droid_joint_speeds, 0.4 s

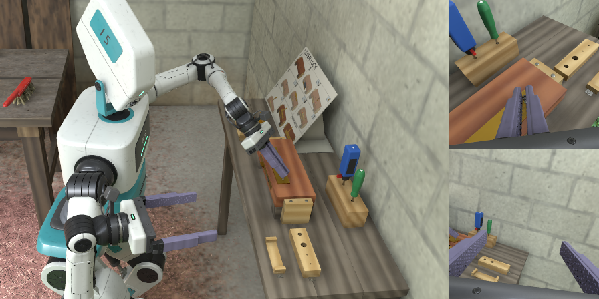R joints 7 48 71 132 -78 88 -4, 352 -388 1181, 91 41 -7, 41 -91 6, 128. L joints 100 44 -95 112 -120 56 55, 588 89 957, 67 -32 -67, -43 -90 0, 8. Torso joints 267. Base. Camera 399 -1190 1944, -1 81 -58, 100 6 7

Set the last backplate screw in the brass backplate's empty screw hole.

[0.00, 0.00, 0.00, 0.00, 0.00, 0.00, 0.00, 0.00, -0.02, 0.00, -0.01, 0.00, -0.02, -0.01, 0.01, 1.00, 0.000, 0.000, 0.000, 0.000]
